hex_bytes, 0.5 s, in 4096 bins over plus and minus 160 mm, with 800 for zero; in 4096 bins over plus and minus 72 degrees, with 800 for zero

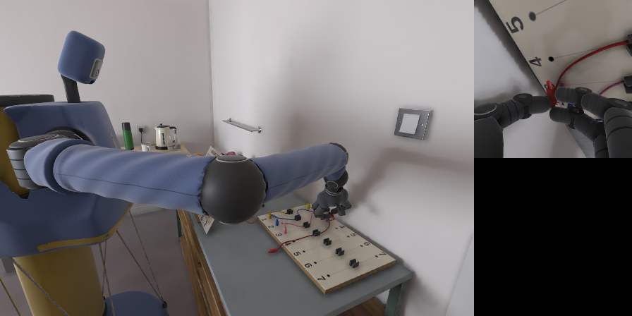R 386 501 828, 22 84 50, -97 23 5, 1, tips 0 -15 158, 15 12 160, -15 6 159. Base. Camera 566, 0 29 96, 100 1 0

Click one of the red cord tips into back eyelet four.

88A79882F82371E92EFFF800800800800800800800800800800800800
